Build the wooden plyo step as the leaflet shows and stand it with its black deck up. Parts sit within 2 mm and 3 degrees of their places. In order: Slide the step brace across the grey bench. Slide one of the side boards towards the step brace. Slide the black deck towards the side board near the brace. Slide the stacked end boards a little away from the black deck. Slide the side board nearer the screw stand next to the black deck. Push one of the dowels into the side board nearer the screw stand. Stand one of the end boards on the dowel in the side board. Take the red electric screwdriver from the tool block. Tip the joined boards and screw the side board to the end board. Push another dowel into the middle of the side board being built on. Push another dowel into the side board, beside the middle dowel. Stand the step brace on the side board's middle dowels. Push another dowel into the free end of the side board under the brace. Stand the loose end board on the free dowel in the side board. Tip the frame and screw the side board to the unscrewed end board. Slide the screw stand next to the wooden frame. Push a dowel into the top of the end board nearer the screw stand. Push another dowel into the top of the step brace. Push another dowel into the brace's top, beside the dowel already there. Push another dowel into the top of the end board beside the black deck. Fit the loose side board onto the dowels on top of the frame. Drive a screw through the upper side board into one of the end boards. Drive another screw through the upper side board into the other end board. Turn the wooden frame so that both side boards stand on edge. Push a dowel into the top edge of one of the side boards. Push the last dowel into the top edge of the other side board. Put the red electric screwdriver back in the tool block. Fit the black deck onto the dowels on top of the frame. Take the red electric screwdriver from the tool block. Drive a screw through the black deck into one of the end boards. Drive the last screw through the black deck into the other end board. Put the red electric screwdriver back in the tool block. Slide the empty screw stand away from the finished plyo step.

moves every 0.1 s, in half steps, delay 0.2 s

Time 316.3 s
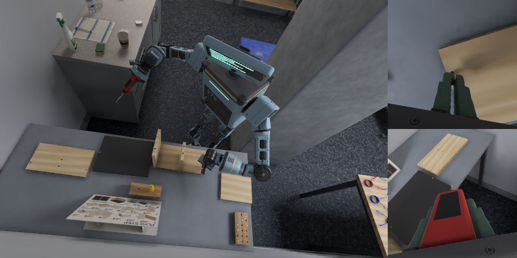C560 R430732447441564452437500578042e483731540 L565812350500600500419500559006e637746326

L500514500
L500516500
L500520500
L500518500
hold
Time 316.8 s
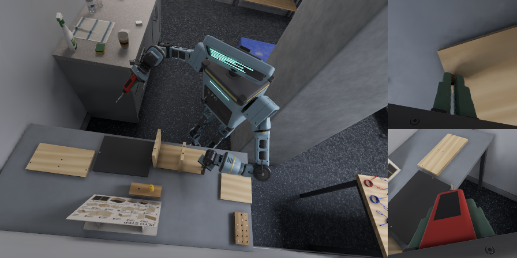C560 R431732447441564452437500578042e483731540 L565814350500600500419500559006e637747326

hold
L500506500500500500514
L500500500
hold
L500494500
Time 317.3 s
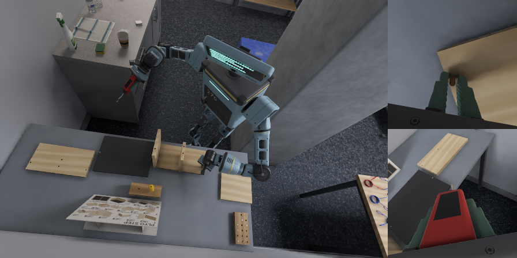C560 R430732447441564452437500578042e483731540 L565815350501600500420501559020e637747327

L500488500
L502480499
L504474498
L505474497
L511482492
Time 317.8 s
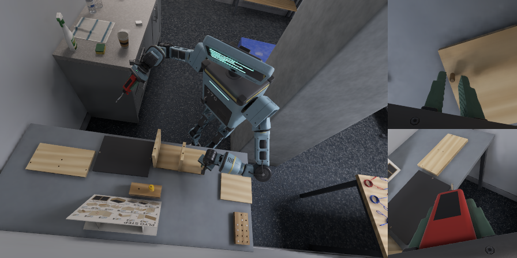C560 R430732447441564452437500578042e483731540 L565811349500600499420500559020e638745326

L516492487
L513500491
L507508496
L502516499
L500522500
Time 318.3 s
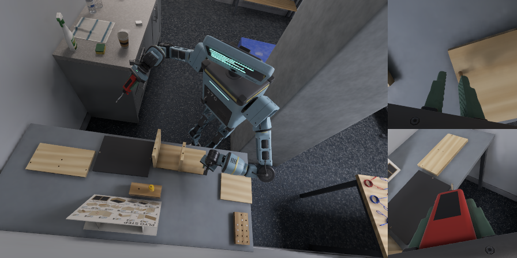C560 R430732447441564452437500578042e483731540 L568808347500600499420500559020e641743325

L500524500
L500524500
L502530499
L502536499
L502538499
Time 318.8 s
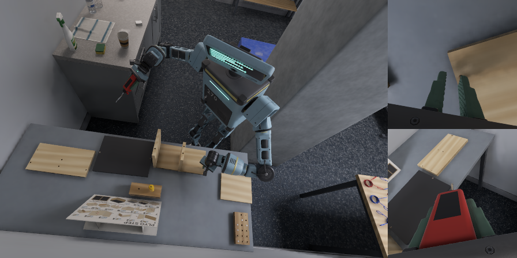C560 R431732448441564452437500578042e483731540 L568812347499600500420500559020e641744326

L503536501
L504528500
L504516500
L504494500
L504472500
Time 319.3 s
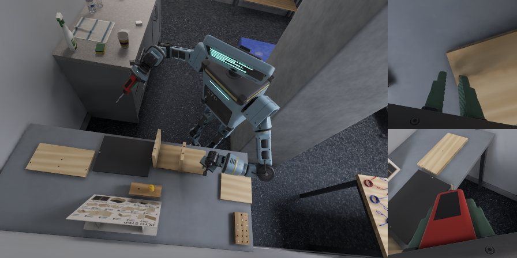C560 R430732447441565452437500578042e483731540 L568812347499600500420499560020e641744326

L500456500
L500460500
L500478500
hold
hold
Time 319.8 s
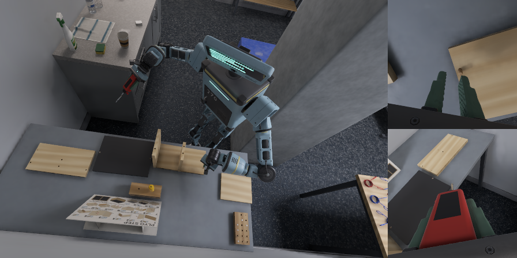C560 R430732447441564452437500578042e482731540 L568805347500600499420500559020e641742325

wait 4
L500502500
hold
hold
hold
B499499503
B497497513
L501500502 B493494528
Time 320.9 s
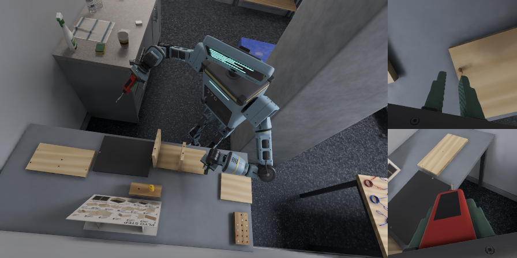C560 R430732447441564452437500577042e482731540 L568804347500600499419500559020e642742325

B490490542
B487486553
B485484562
B484483568
B483482572
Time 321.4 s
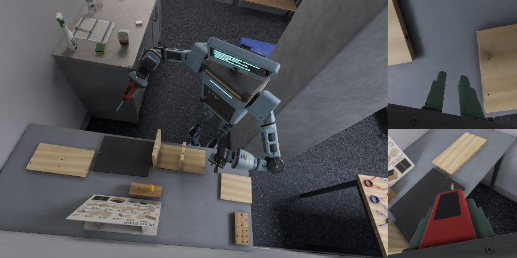C560 R433732431448564444426500568042e473731532 L584804352500600500412500547020e657742338

B483481571
B484482567
B486484562
B488487552
B490490540
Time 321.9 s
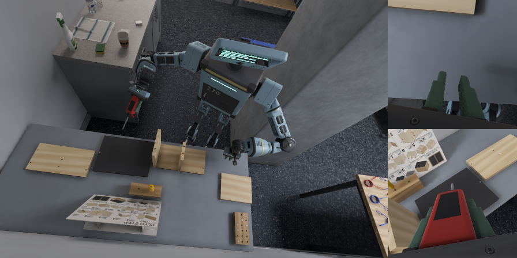C560 R444732401467564431410500544042e452731507 L611804369500600499402500520020e688742379

B493494527
B497497513
hold
hold
hold
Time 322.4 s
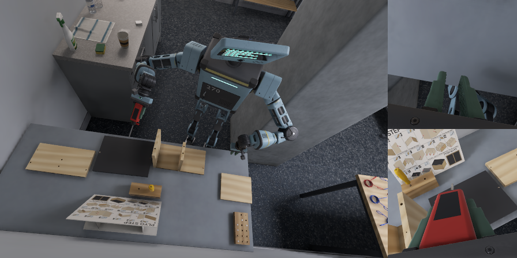C560 R450732393473564428406500535042e448731499 L619804376500600500401500511020e694742393

hold
L503498478500500500540
L505496450500500500540
L506494428500498500540
L508492412500498500536
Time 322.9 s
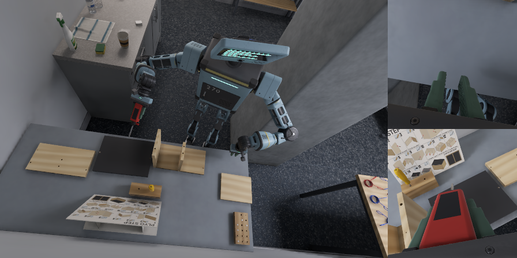C560 R450732393473564428406500535042e448731499 L619804370501600500401501511034e693741391

L508490404
L510490400
L510490400500498500500
L510490402
L508490400
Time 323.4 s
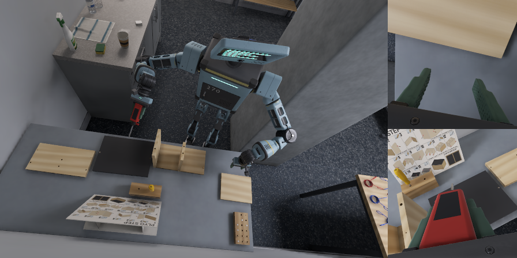C560 R450732392473564428406500535042e448731499 L622802347500600500400500510070e688740387

L508494402498498500500
L508514416e453494473
L508534432
L505544462
L502542488
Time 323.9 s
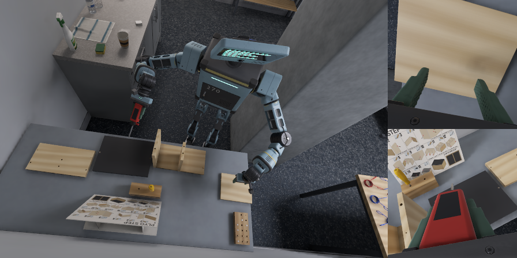C560 R450732392473564428406500535042e448731499 L624804319500600500400500508070e673739378

L500526500
hold
L500502500
hold
L502504500
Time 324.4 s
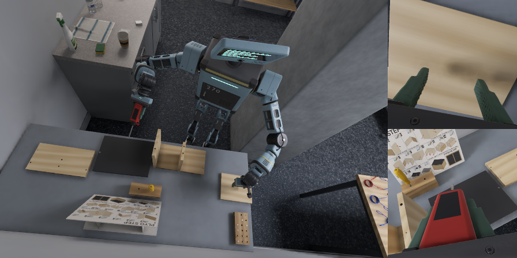C560 R450732392473564428406500535042e448731499 L624810318500600500400500508070e671741378

L502516500
L502530498
L500534498
L498532500
L500528502
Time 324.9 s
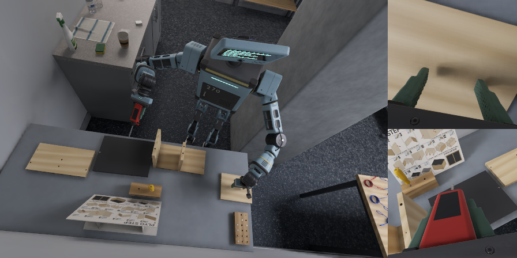C560 R450732392473564428406500535042e448731499 L624816318500600500400500508070e669743378

L502524500
L502526500
hold
L502526502
hold
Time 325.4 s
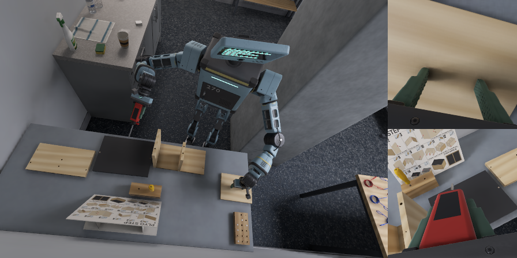C560 R450732393473564428406500535042e448731499 L624817318498600500400498508070e668744378

L502526504
L500528520
L497530542
L498530566
L502530578
L500530586502500496500e543510527
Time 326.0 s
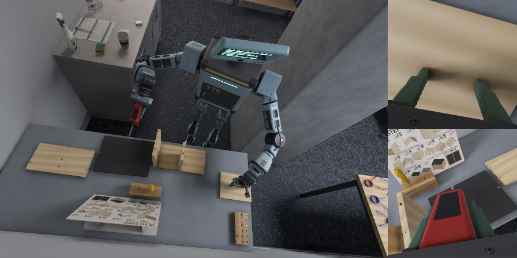C560 R449732393473564428406500535042e448731499 L622817323498600499400498508070e673745381

L498532590e539508525
L498532592
L498532590
L498532592
L498532592
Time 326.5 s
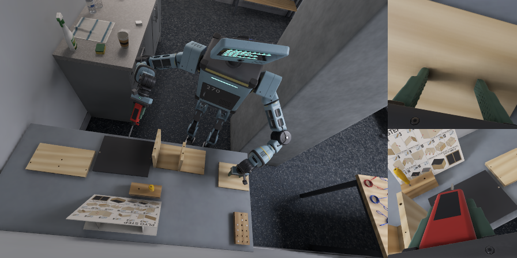C560 R450732393473564428406500535042e448731499 L621817343498600498400499507070e684745387

L500532592
L500532592
L500534592
L500534592
L500534582
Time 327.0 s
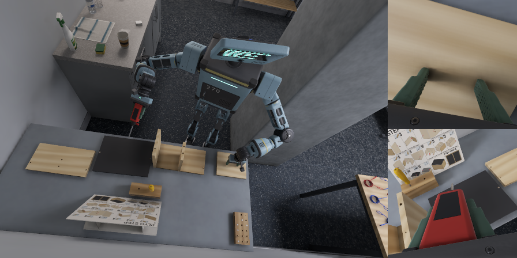C560 R450732393473564428406500535042e448731499 L619817363498600498400499507070e690747393

L502534566
L505534544
hold
hold
L515534528
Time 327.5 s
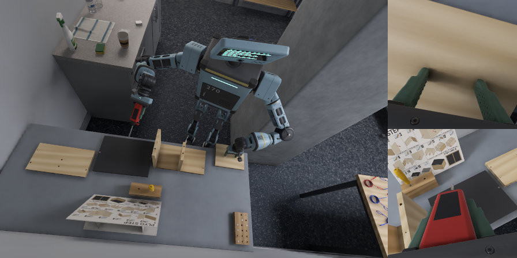C560 R450732393473564428406500535042e448731499 L617817376499600498400499508070e692748396

L521534539
L519534524502500498500
hold
hold
hold
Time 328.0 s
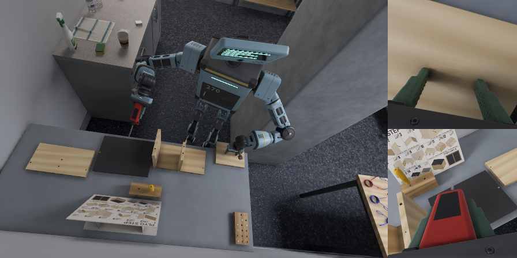C560 R450732393473564428406500535042e448731499 L619817380499600499400499508070e694748397

L514534516
L517534522
hold
hold
hold
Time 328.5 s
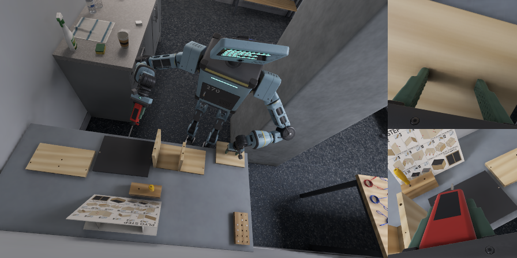C560 R450732393473564428406500535042e448731499 L620817382499600500400499508070e695747398

hold
L504520504e498500500
L502508502500500500500
L500490502
L500470500
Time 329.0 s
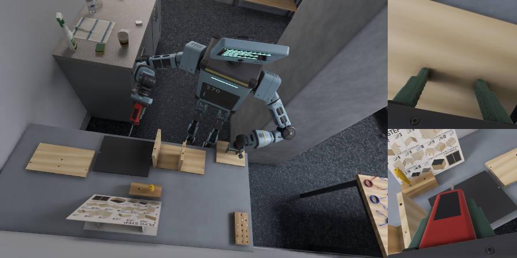C560 R450732393473564428406500535042e448731499 L620817383499600500400499508070e695746397

L500444500
L500428500
L500426500
L500436502
L500464502
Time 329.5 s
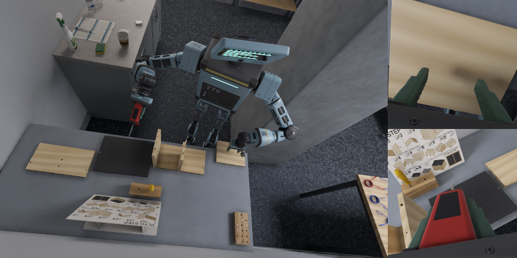C560 R450731393473564428406500535042e448731499 L620803382498600500400499508070e697741395

L500490500
hold
hold
hold
hold
B501497501
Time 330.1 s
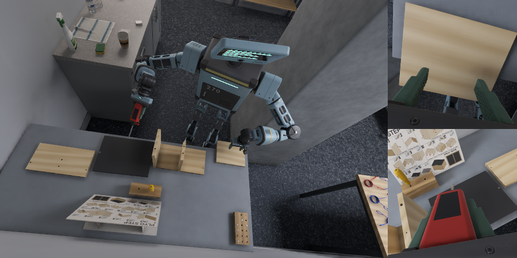C560 R450732392473564428406500535042e448731499 L620796382499600500400499508070e697740394

B502491504
B502485507
B503480509
B504475511
B505471513
B505468515
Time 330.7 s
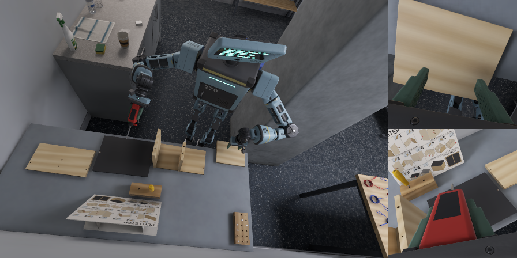C560 R446732391474564428406500534042e442731498 L616797384499600500400499507070e693740398

B506466515
B506466515
B505467515
B505468515
B505470514
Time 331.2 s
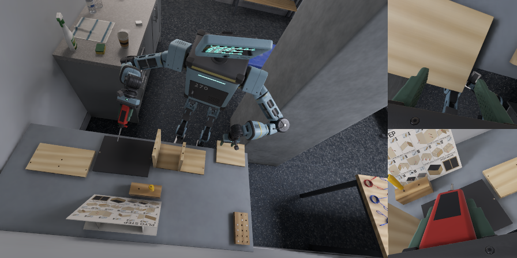C560 R432732387478564427404500528042e423731493 L603797389499600500400499501070e679740407

B505473512
B504478510
B503484507
B501490505
B500495502
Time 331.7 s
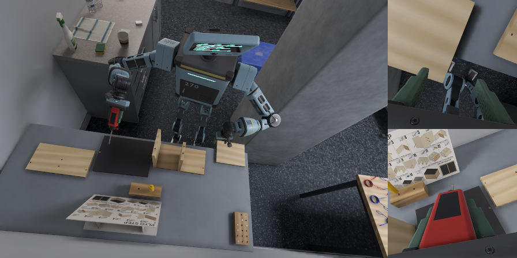C560 R420732381482564425403500523042e405731487 L591797393499600500400499496070e665740415

B498497501
B495494503
B490488505
B485482507
B481477509
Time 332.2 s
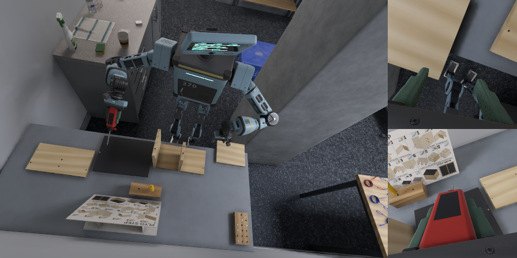C560 R419732382483564425402500522042e402731488 L589797395499600500400499494070e663740419

B478473511
B476469512
B474467513
B472465514
B472464515
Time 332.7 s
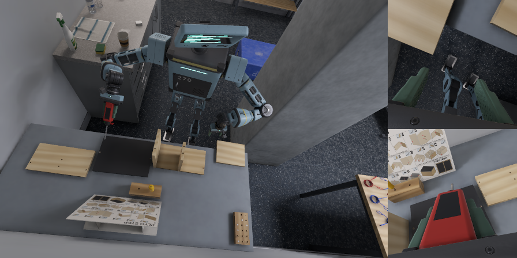C560 R412732391486564425402500518042e389731497 L581797412499600500400499491070e653740440

B472465514
B472466514
B473467513
B476471512
B479474511
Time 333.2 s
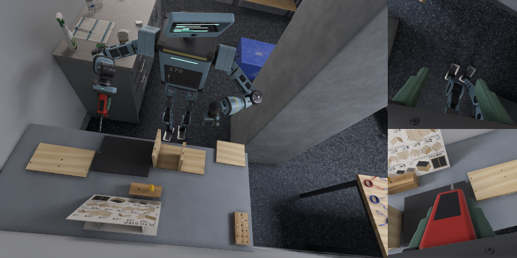C560 R401732404490564424401500513042e373731508 L569797434499600500401499485070e640740465

B483478509
B487483507
B491489504
B495494502
hold
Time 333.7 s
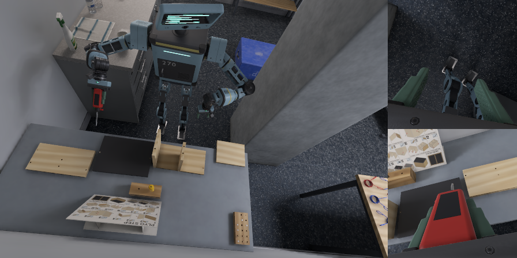C560 R393732411493564424400500509042e363731514 L560797447499600499402499482070e631740479

hold
hold
hold
hold
L498518485496504507474
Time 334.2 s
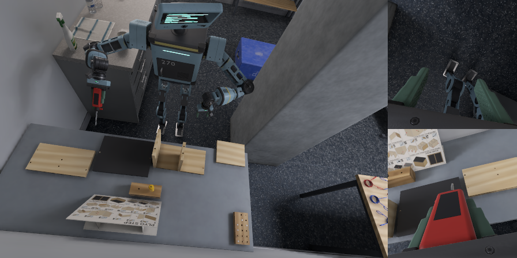C560 R393732412493564424400500509042e363731514 L560797447499600500402499481070e631740480

L498538464492508514500
L501558448488512519500
L504568439482514524500
L516574434476518524500
L528578435473522521500
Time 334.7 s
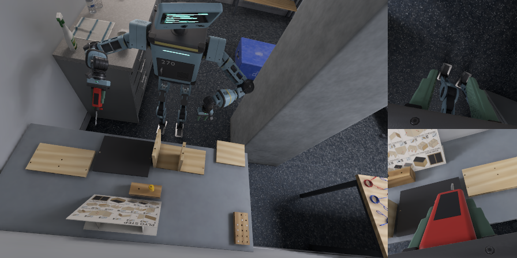C560 R393732412493564424400500509042e363731514 L559806439487599493402486489044e632741483

L540576445472524517500
L548576458471526514500
L559576472469528514500
L562570483468528509500
L553554489471520506500
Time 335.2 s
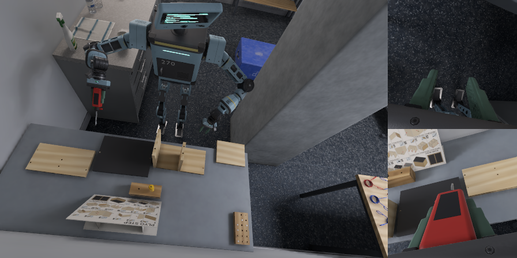C560 R393732412493564424400500509042e363731514 L569828424466591474406470516044e634742490

L539538497478512504500
L531528501480508502500e502494499
L529528500482508503500e500494494
L526526495481506501500e498506501
L518522495483500495500e495520515
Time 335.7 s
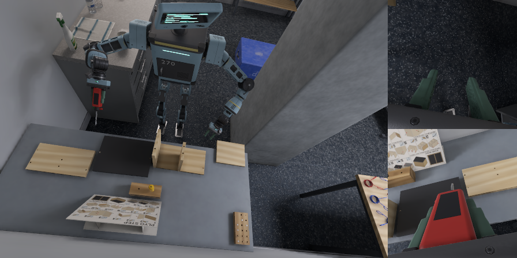C560 R393732412493564424400500509042e363731514 L581840422457581459411472536044e635742491

L506516494485498493500
L503510490485496493500
L504514493486494492500
L509514492486494492500
L507514492484496491500e476540539
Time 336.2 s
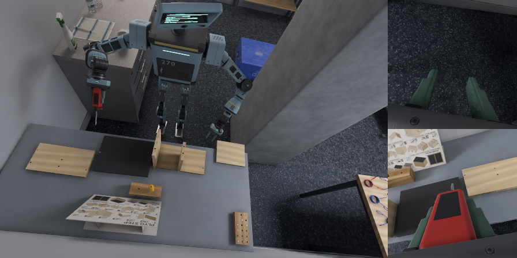C560 R393732412493564424400500509042e363731514 L584844421460576448410480540044e633748496

L499514489484494485500e462554551
L497516491484490478500
L500518492483488472500
L498514491484488464500
L496510493485488454500
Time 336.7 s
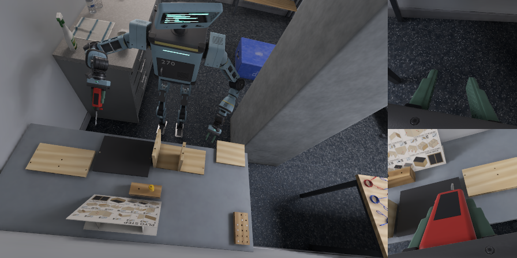C560 R393732412493564424400500509042e363731514 L585849418476572434406501534044e619767514

L497504497487486446500
L500494500488484444500
L502482501490484443500
L502472499492484443500e385526513
L504462495492482443500e402516499
